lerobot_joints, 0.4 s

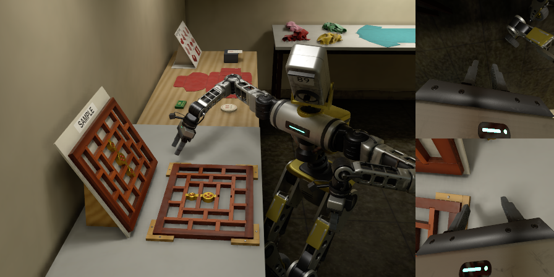R joints 87 109 -93 126 -115 64 50, 347 -491 56, 45 -22 -87, -45 -89 0, 70. L joints 81 88 -70 135 97 -98 -19, 289 321 97, 0 0 -100, -92 -40 0, 29. Torso joints 348. Base. Camera 1312 917 1028, -56 -68 -48, -77 64 -2
{"right_j1.pos": 87.0, "right_j2.pos": 108.6, "right_j3.pos": -93.0, "right_j4.pos": 125.7, "right_j5.pos": -115.2, "right_j6.pos": 63.9, "right_j7.pos": 50.2, "right_grip.pos": 64, "left_j1.pos": 80.9, "left_j2.pos": 87.5, "left_j3.pos": -70.2, "left_j4.pos": 134.8, "left_j5.pos": 97.3, "left_j6.pos": -97.8, "left_j7.pos": -18.6, "left_grip.pos": 26, "t1.pos": 348.1, "forward.pos": 0.0, "left.pos": 0.0, "turn_left.pos": 0.0}

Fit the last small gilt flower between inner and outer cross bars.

{"right_j1.pos": 86.8, "right_j2.pos": 101.3, "right_j3.pos": -92.2, "right_j4.pos": 101.2, "right_j5.pos": -102.7, "right_j6.pos": 57.0, "right_j7.pos": 24.6, "right_grip.pos": 64, "left_j1.pos": 80.8, "left_j2.pos": 87.5, "left_j3.pos": -70.3, "left_j4.pos": 134.8, "left_j5.pos": 97.1, "left_j6.pos": -97.6, "left_j7.pos": -18.6, "left_grip.pos": 26, "t1.pos": 349.0, "forward.pos": 0.1, "left.pos": -0.1, "turn_left.pos": 0.0}
